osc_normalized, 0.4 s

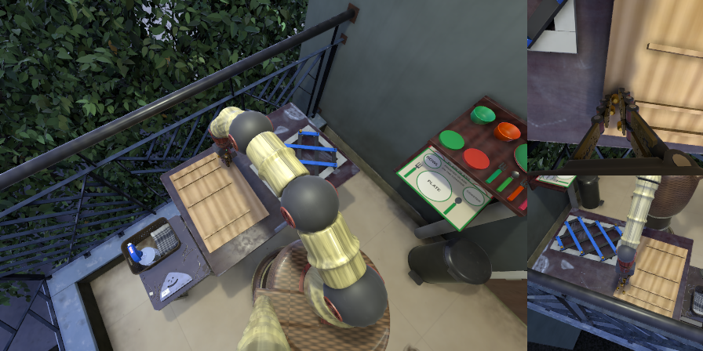R 586 447 654, 0 0 -100, -77 64 1, 14. Base. Camera 40 204 1682, 42 4 -90, 10 -99 0

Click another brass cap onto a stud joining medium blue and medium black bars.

[0.001, 0.002, 0.066, 0.000, 0.000, 0.000, 0.89, 0.000, 0.000, 0.000]
